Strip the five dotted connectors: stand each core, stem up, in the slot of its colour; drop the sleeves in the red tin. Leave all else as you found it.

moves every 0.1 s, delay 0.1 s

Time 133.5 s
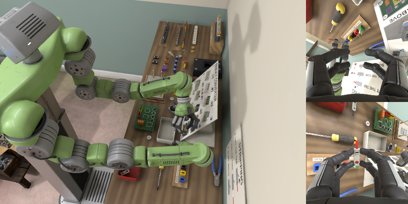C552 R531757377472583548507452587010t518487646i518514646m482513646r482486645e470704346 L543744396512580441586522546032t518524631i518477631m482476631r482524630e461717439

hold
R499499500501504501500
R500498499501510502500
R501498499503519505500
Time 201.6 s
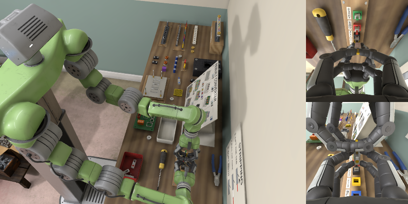C552 R542766367517534592598498482010t519487646i518514646m482513646r482487646e458728329 L542759368494594467598500482000t518510630i518494631m482486627r482497627e475711418

R498510498 L501495502
R498511498 L501495502
L501495502
L500495502
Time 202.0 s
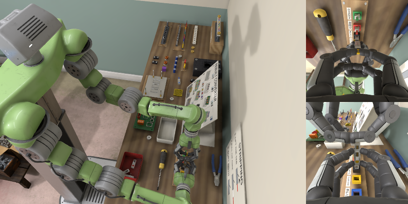C552 R542768367517534592598499482010t519487646i518514646m482513646r482487646e459728329 L542758368494594467598500482000t518510631i518494631m482486627r482497627e475710419

R497497501 L499488505
R497494502 L499481507
R498492503 L500475509
R499492503 L501472510
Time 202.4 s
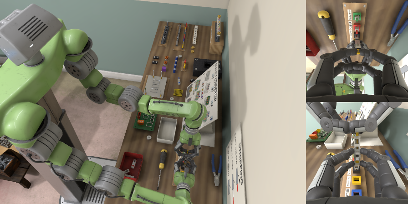C552 R542767367517535592598499482010t519487646i518514646m482513646r482487646e458728329 L542752370494594467598500482000t518510631i518494631m482486627r482497627e475708419

R499491503 L501474510
R499490502 L500480508
R498489496499500500500 L499489505
R494489488497500501500 L499497502
